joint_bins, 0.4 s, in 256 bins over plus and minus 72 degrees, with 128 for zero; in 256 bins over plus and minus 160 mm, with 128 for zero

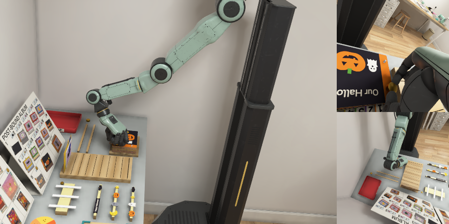R joints 4 33 34 19 -101 -152, 507 22 52, -3 2 -100, -83 55 4, 7, tips 22 37 129, 24 72 131, 8 54 76, -13 52 67. Torso joints 805. Base. Camera 450 1596 1071, -10 -88 -46, -99 5 12

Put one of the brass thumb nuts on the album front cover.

128 128 127 128 128 127 0 128 128 128 128 128 128 128 128 128 128 128 128 128 128 128 128
